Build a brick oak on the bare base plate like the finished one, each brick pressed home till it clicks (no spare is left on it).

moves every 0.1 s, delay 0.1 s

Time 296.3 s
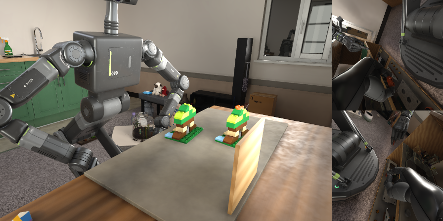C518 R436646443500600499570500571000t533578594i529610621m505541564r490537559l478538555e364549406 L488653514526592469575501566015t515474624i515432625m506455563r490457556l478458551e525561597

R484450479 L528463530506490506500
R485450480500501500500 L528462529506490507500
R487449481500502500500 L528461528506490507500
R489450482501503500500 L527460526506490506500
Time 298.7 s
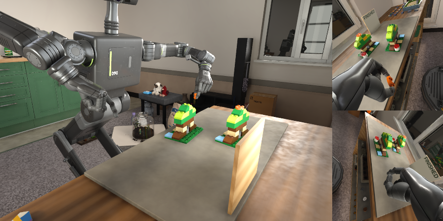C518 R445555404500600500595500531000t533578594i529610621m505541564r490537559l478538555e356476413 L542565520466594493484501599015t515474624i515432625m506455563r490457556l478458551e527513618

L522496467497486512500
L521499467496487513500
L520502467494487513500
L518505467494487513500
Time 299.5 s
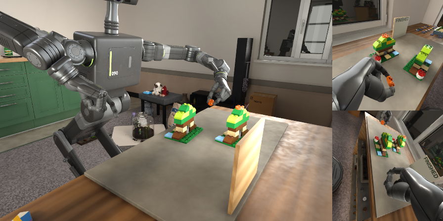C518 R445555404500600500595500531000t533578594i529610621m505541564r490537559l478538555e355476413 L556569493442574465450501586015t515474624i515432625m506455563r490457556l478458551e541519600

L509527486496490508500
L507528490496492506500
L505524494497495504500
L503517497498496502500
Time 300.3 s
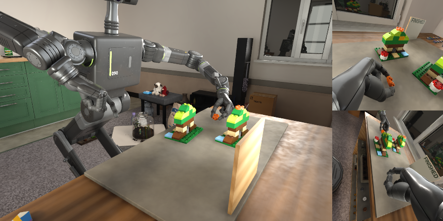C518 R446555404500600500595500531000t533578594i529610621m505541564r490537559l478538555e355476413 L559583487440565453439500579015t515474624i515432625m506455563r490457556l478458551e542527596

hold
L500501500
L500503500
L500504501
L499504501
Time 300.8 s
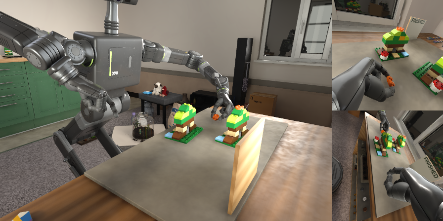C518 R446555404500600500595500531000t533578594i529610621m505541564r490537559l478538555e355476413 L559584487440565453439500579015t515474624i515432625m506455563r490457556l478458551e542528595

hold
L500501500t501492498i501508498
Lt500497500i500503500
Lt500501500i500499500
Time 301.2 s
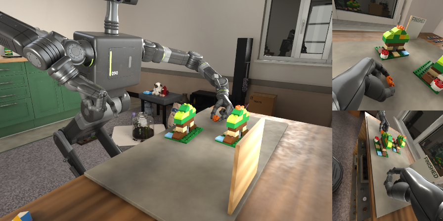C518 R446555404500600500595500531000t533578594i529610621m505541564r490537559l478538555e355476413 L559585487440565453439500579015t515474624i515432625m506455563r490457556l478458551e542528595

Lt500501500i500499500
Lt500502500i500498500
Lt500502500i500498500
Lt500506500i500494500m500500502r500501501l500501501
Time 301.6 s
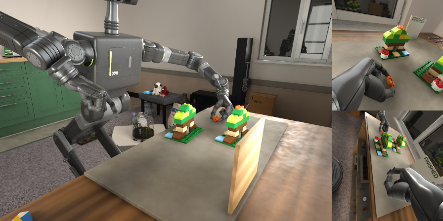C518 R446555404500600500595500531000t533578594i529610621m505541564r490537559l478538555e355476413 L559585487440565453439500579018t515476624i515429625m506455563r490457556l478458551e542528595

Lt500507500i500494500m500501506r500501502
Lt500506500r500501505l501502505
Lm500500506r500501504l500501503
Lm500500506r500501506l500501503
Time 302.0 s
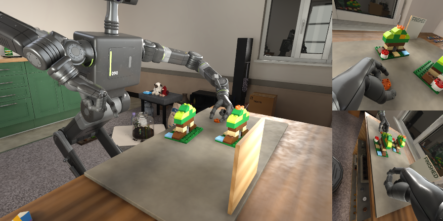C518 R446555404500600500595500531000t533578594i529610621m505541564r490537559l478538555e355476413 L559585487440565453439500579028t515482624i515423625m506456568r490458559l478460554e542528595

Lr500501505l500501504
Lr500501505
L500497500m500500501r500500502l501500503
L499494500r500500501l501500502
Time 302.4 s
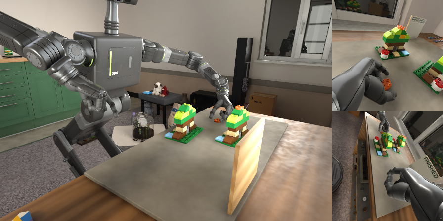C518 R446555404500600500595500531000t533578594i529610621m505541564r490537559l478538555e355476413 L559585487440565453439500579028t515483624i515423625m506456574r490460565l478461558e542528595

L499492500503500496500
L499492500506500492500
L499491500509500489500e505476498
L499491500511500487500
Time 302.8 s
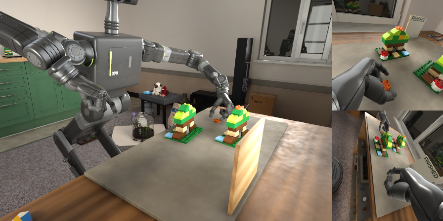C518 R446555404500600500595500531000t533578594i529610621m505541564r490537559l478538555e355476413 L559582487445571457439500579028t515483624i515423625m506456574r490460566l479461560e543523595

L499491500512500485500
L498491499512501485500
L498492499512501485500
L499493499513500484500
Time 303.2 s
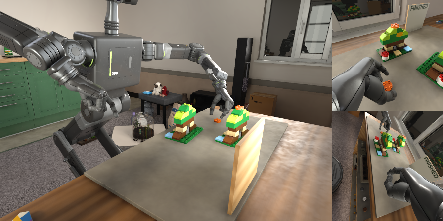C518 R445555404500600500595500531000t533578594i529610621m505541564r490537559l478538555e355476413 L559580488460587470439500579028t515483624i515423625m506456574r490460566l479461560e545513593

L498494499513500484500
L498495499512500484500
L499496499512500484500
L499496498512500485500e507491483
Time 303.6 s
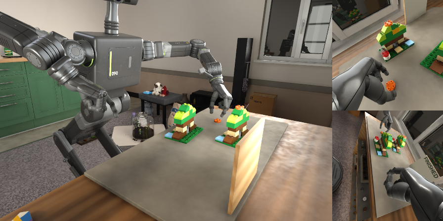C518 R445555404500600500595500531000t533578594i529610621m505541564r490537559l478538555e355476413 L559578488481597485439500579028t515483624i515423625m506456574r490460566l479461560e547509589

L498497499511500486500e506491484
L498498499509500488500
L499498499505500492500
hold
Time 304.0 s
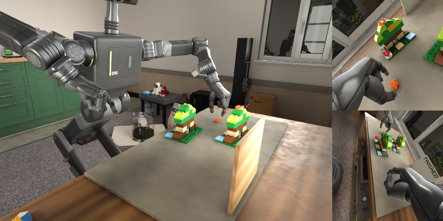C518 R445555404500600500595500531000t533578594i529610621m505541564r490537559l478538555e356476413 L560577488499600499439500579028t515483624i515423625m506456574r490460566l479461560e549507583

R500499501 L500500501
hold
hold
Lt500501500i500498500
Lt500507501i500491501
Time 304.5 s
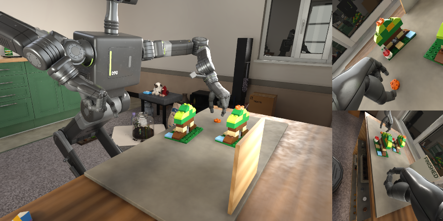C518 R445555404500600500595500531000t533578594i529610621m505541564r490537559l478538555e355476413 L560578488500600500439500579029t515483624i515423625m506456574r490460566l479461560e549507583

Lt500517501i500482501
Lt500523500i500477499
Lt500522498i500481498
hold
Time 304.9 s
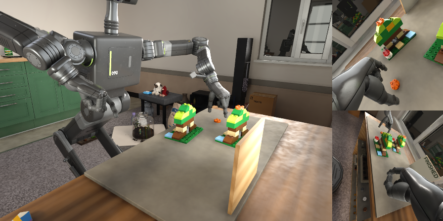C518 R445555404500600500595500531000t533578594i529610621m505541564r490537559l478538555e355476413 L560578488500600500439500579064t515506625i515399625m506456574r490460566l479461560e549507583

hold
hold
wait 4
L502501501500502500500t500495501i500501500
L503504501500504500500t500489501i500507501
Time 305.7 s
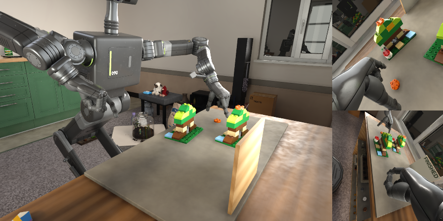C518 R445555404500600500595500531000t533578594i529610621m505541564r490537559l478538555e355476413 L560578488500600500439500579070t515512623i515396624m506456574r490460566l479461560e549507583

L503508501500506500500t500486501i500511501
L502510501500506500500t500487497i500509500
L501508501500505500500t500489491
L500505501500504500500t501487483i500506491
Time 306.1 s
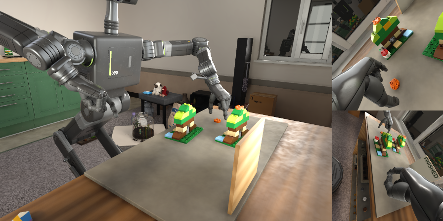C518 R445555404500600500595500531000t533578594i529610621m505541564r490537559l478538555e355476413 L561581488500600500445500584047t515495623i515410626m506456574r490460566l479461560e549508584

L499503501i500509486
L500502501i501510483
Lt499500499i501505494
L500499500t500493498i500504502m500500499r500500499l500500499
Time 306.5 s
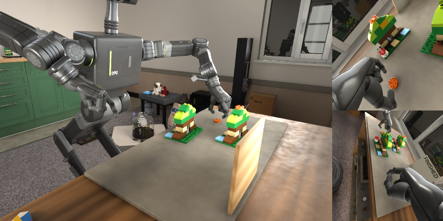C518 R445555404500600500595500531000t533578594i529610621m505541564r490537559l478538555e355476413 L561583488500600500448500585031t516484607i516421610m506456574r490460566l479461560e549509584

Lt500498499i500500498m500500501r500500501l500499500
Lt500498499i500501498m500500501r499500500
Lt501494499i501508495m500500498r500500498l500500498
L500500500500499500500t500501500i500500498m499500500r500500501l500501500
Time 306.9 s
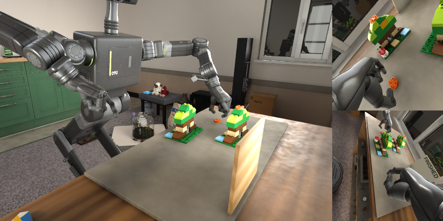C518 R445555404500600500595500531000t533578594i529610621m505541564r490537559l478538555e355476413 L561582488500600500448500585027t516481607i516423610m506456574r490460566l479460559e549509584

L499502500500495500500t501498499i500500499r500500501
L499504501500491500500t500504500i500497499m500500501l500500501
L499505501500489500500
L500507501500491500500
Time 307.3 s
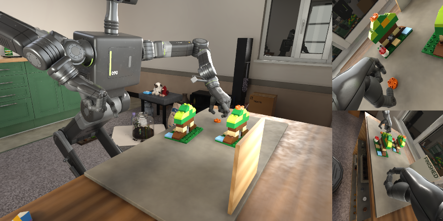C518 R445555404500600500595500531000t533578594i529610621m505541564r490537559l478538555e355476413 L561584488500600500441500581025t516481606i516425608m506457574r490460566l478461559e550510582

L500511500500495500500
L500514500e502504495
L500512501
L500508501
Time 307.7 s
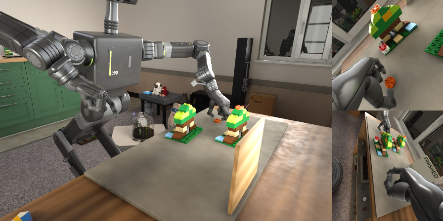C518 R445556404500600500595500531000t533578594i529610621m505541564r490537559l478538555e355476413 L561589488500600500436500577027t516482606i516424607m506456574r490460566l478461559e550512580

L500505501
L499503500
hold
L500500501
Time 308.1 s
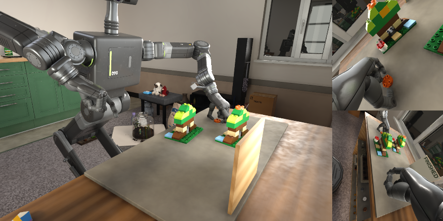C518 R445555404500600500595500531000t533578594i529610621m505541564r490537559l478538555e355476413 L561591488500600500436500577027t516482606i516425607m506456574r490460566l478461559e550513580

L500500501
hold
hold
Li499499501
hold
L500500501
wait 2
Lt500496500i500504500
Li501505500
Lt501496500
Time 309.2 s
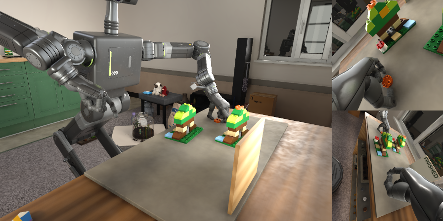C518 R445556404500600500595500531000t533578594i529610621m505541564r490537559l478538555e355476413 L561591488500600500436500577023t516480606i516427607m506456574r490460566l478461559e550513580

Lt501497500i501505500
Li500505500
hold
L500500501t500497500i500504501
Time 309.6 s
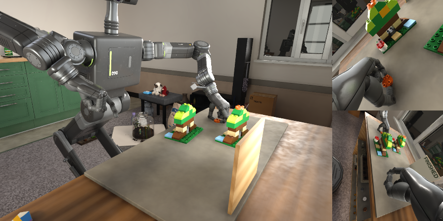C518 R445555404500600500595500531000t533578594i529610621m505541564r490537559l478538555e355476413 L561591488500600500436500577017t517476606i517432607m506456574r490460566l478461559e550513580

Li500502501
Lt500498499i501503499r500500499
Lt501492497i502509496m500500497r500500497l501500498
Lt501487495i502514493
Lt501486495i502514494m500500497r500500497l501499497
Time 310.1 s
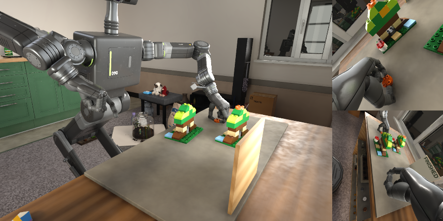C518 R445555404500600500595500531000t533578594i529610621m505541564r490537559l478538555e355476413 L561591488500600500436500577015t517475606i517433607m506456572r490460564l479461558e550513580

Lt502485495i503516494m500500497r500500497
Li503516493m500500497l501500498
Lt501485494m500500497r500500497l500500498
Lm500500497l500500498
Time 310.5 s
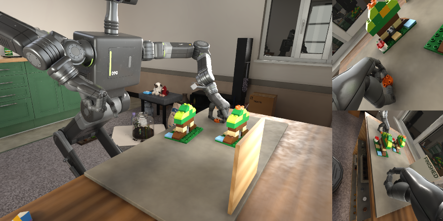C518 R445555404500600500595500531000t533578594i529610621m505541564r490537559l478538555e355476413 L561591488500600500436500577015t517475607i518433608m506456568r490460561l479460555e550513580

hold
Lm500500497r500499497l500499498
L500499501
L500497501
L500494500m500499498r500499498l500499498
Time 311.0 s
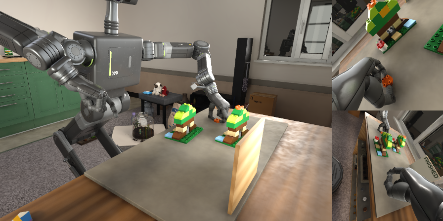C518 R445556404500600500595500531000t533578594i529610621m505541564r490537559l478538555e355476413 L561590488500600500436500577015t517475607i518433608m506456564r490459558l478459552e550513580

L500490500
L500489500
L499489501r499498499
L499492500
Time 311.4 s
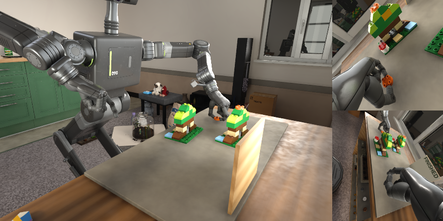C518 R445555404500600500595500531000t533578594i529610621m505541564r490537559l478538555e355476413 L561587488500600500436500577016t517475607i517433608m506455563r490458556l478458551e550511581

L500496500
hold
hold
hold
hold
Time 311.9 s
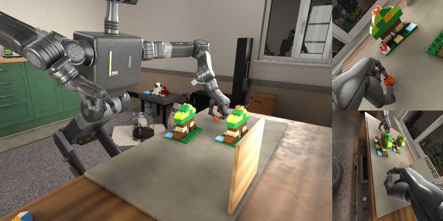C518 R445555404500600500595500531000t533578594i529610621m505541564r490537559l478538555e355476413 L561586488500600500436500577015t517475607i517434608m506455563r489457556l478458551e550511581

L500502501
L500506501t501487494i502512494
L500508501t501489495i502511495
L499506500t501491496i502509496
L500503500t500492496
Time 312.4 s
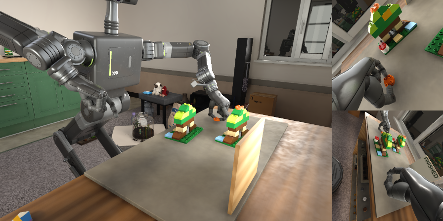C518 R445555404500600500595500531000t533578594i529610621m505541564r490537559l478538555e355476413 L561589488500600500436500577015t518475607i517434608m506455563r489457556l478458551e550512581

Lt500494498i501506498
L500500501t500498499i500502499
Lt500501500i499500500
Lt500502500i500499500
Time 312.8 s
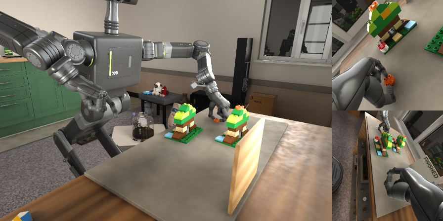C518 R445555404500600500595500531000t533578594i529610621m505541564r490537559l478538555e355476413 L561589488500600500436500577015t518475607i517434608m506455563r489457556l478458551e550513581

Lt500503500i500498500
Lt499505500i499494500m500501503r500502502l500501502
Lt499506500i499491500m500501507r500501504l500501503
Lm500502507r500502507l501502506
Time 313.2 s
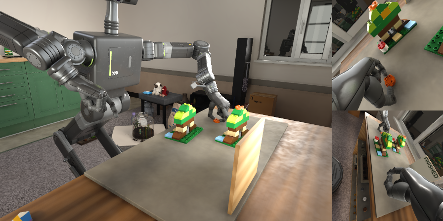C518 R445555404500600500595500531000t533578594i529610621m505541564r490537559l478538555e355476413 L561589488500600500436500577021t517479607i517430608m506456564r490458557l478459552e550513581

Lm500500506l501501504
Lm500500505r500500504l500500503
Lr500500502l500500502
Lr500500502
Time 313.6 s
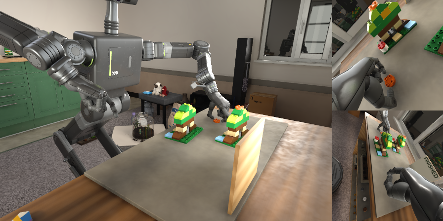C518 R445555404500600500595500531000t533578594i529610621m505541564r490537559l478538555e355476413 L561589488500600500436500577027t517482607i516424608m506457573r490459563l478460557e550513581

Lr500500502
Lr500500502l501500501
Ll501500501
Lr500501501
L499500500l500501501
L498500499
L497501499
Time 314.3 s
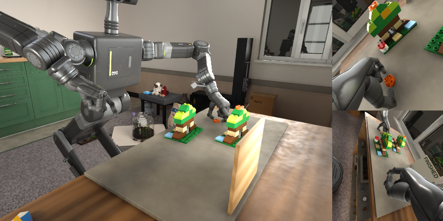C518 R445555404500600500595500531000t533578594i529610621m505541564r490537559l478538555e355476413 L561589488500600500436500577027t517482607i516424608m506457574r490460566l478461559e550513581

L497501499
L497501500
L499501500
L500501500
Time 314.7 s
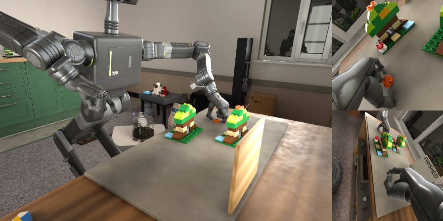C518 R445555404500600500595500531000t533578594i529610621m505541564r490537559l478538555e355476413 L560590487500600500436500577027t517482607i516424608m506457574r490460566l478461560e550513580

L500501500
hold
Lt500500499
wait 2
Lt500495500i500505500
hold
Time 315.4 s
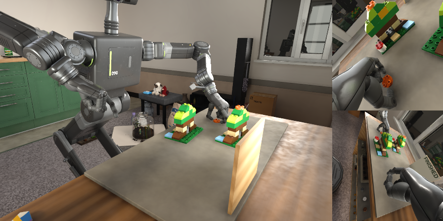C518 R445555404500600500595500531000t533578594i529610621m505541564r490537559l478538555e355476413 L560591487500600500436500577027t517482606i516424608m506457574r490460566l478461560e550514580

Lt500496500
Lt500498500i500505500
Li500505500
Lt500499500
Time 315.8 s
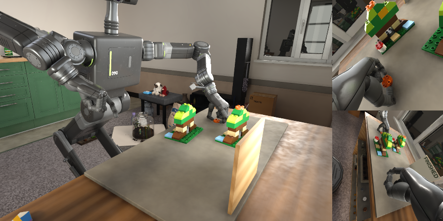C518 R445556404500600500595500531000t533578594i529610621m505541564r490537559l478538555e355476413 L560591487500600500436500577019t517477606i517430607m506457574r490460566l478461560e550514580

Lt501497500i501505500
L500500501t500496500i500502500
Lt500500499
Lt500498499i501503499m500500498r500500497l501499498
Lm500500497
Lt500496499i500504498m500500497r500500497l501499497
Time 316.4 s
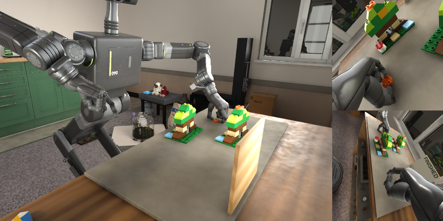C518 R445555404500600500595500531000t533578594i529610621m505541564r490537559l478538555e355476413 L560591487500600500436500577016t517475606i518433607m506457572r490460564l479461558e550514580

Lm500500497r500500497
Li500505499m500500497r500500497l500500498
Lm500500497r500500497l500500498
hold
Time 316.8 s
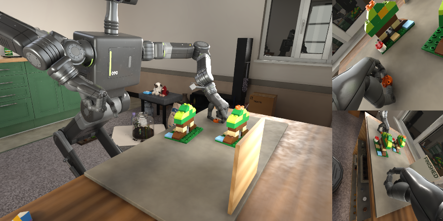C518 R445555404500600500595500531000t533578594i529610621m505541564r490537559l478538555e355476413 L560591487500600500436500577015t517475606i517433608m506457568r490460561l479460555e550514580

L500498500m500500497r500499497l501499498
L500496500
L500493500
L500491501m500499499r500499499l500499499
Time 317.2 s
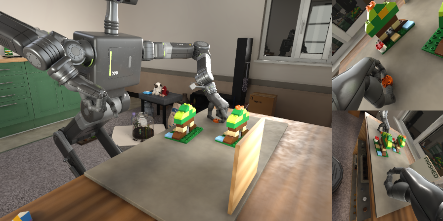C518 R445556404500600500595500531000t533578594i529610621m505541564r490537559l478538555e355476413 L560590487500600500436500577015t517475607i517433608m506457565r490459559l479459553e550513580

L500490501
L500491501
L500494500
hold
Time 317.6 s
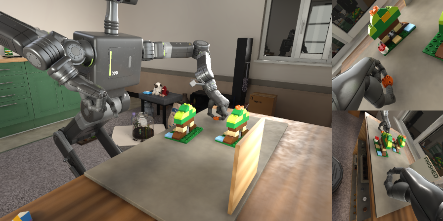C518 R445555404500600500595500531000t533578594i529610621m505541564r490537559l478538555e355476413 L560586487500600500436500577016t517475607i517433608m506456565r490459558l479458553e550512581

hold
hold
L498496499
L495492497
L491488493500499500500
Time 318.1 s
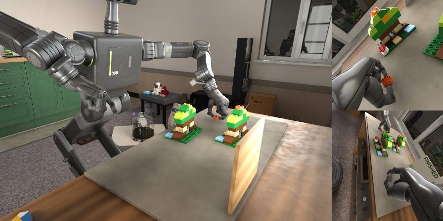C518 R445555404500600500595500531000t533578594i529610621m505541564r490537559l478538555e355476413 L559585487500600500436500577016t517475607i517433608m506456565r490459558l479458553e550511580

L487485489
L482481485500497500500
L478478481500496500500
L475476479500495500500e506488473
